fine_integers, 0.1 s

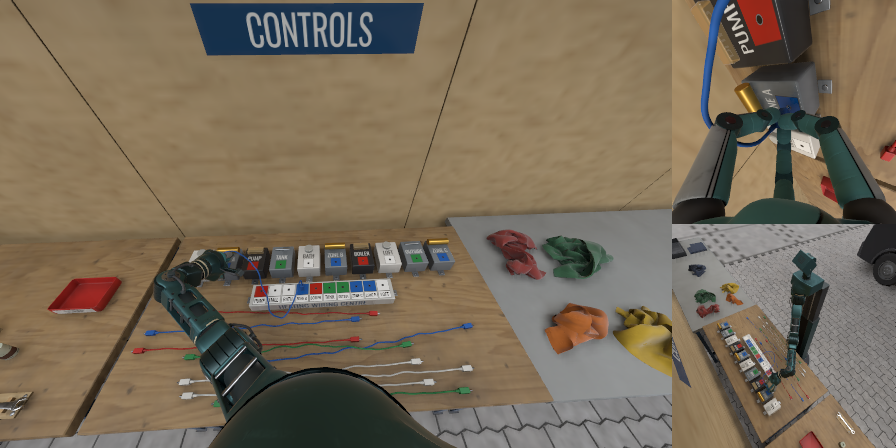R 624 317 95, 58 9 -81, -55 78 -30, 4, tips 0 -14 151, 1 1 146, -13 7 152. Base. Camera 110 -12 771, 69 -11 -72, -16 -99 0
62360,31746,9459,-8639,23747,-1556,351,0,-1413,15108,104,60,14607,-1285,742,15242,0,0,0

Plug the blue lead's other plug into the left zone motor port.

62705,32056,9101,-8647,23734,-1553,0,0,-279,14504,-409,-248,14290,529,-266,14133,10,0,0
